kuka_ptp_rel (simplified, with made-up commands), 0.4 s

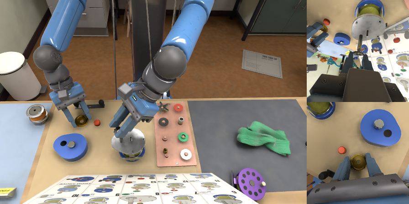R joints 4 -4 77 24 -56 122, 458 -167 19, 34 32 -89, 69 -73 0, 44. L joints -16 5 83 28 -56 135, 543 -5 139, 42 -52 -74, 78 62 0, 26. Torso joints 845. Base. Camera 797 94 600, -61 -3 -79, -10 99 4

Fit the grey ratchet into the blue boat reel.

R: PTP_REL {A1 0.04, A2 0.02, A3 -0.04, A4 0.03, A5 -0.01, A6 -0.05}
R: GRIP(41.1)
L: PTP_REL {A1 -0.03, A2 1.00, A3 -6.80, A4 2.12, A5 5.07, A6 -3.52}
L: GRIP(22.6)
